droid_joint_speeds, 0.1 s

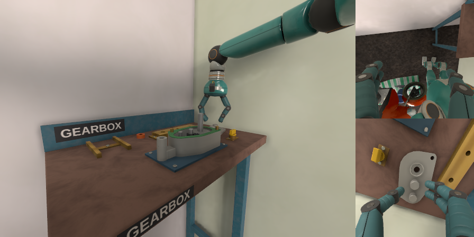R joints 110 91 -89 76 106 -80 -26, 553 -488 56, 3 2 -100, 82 57 3, 42, tips 0 -30 145, 12 29 146, -12 29 147. L joints 37 139 17 99 -38 102 -61, 366 328 344, 0 0 -100, 0 -100 0, 126, tips 0 75 145, 12 -74 147, -12 -74 147. Torso joints 369. Base. Head -34 10. Camera 170 -53 148, 81 -56 -17, -57 -82 0

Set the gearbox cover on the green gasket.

[-0.08, -0.03, -0.02, 0.01, -0.04, 0.11, 0.42, 0.66, 0.000, 0.000, 0.000, 0.000, 0.000, 0.000, 0.000, 0.000, 0.000, -0.01, 0.01, 0.00, 0.00, 0.00, 0.00, 0.00, 0.00, 0.000, 0.000, 0.000, 0.000, 0.000, 0.000, 0.000, 0.000, 0.000, 0.000, 0.000, 0.000, 0.00, 0.00, 0.00]
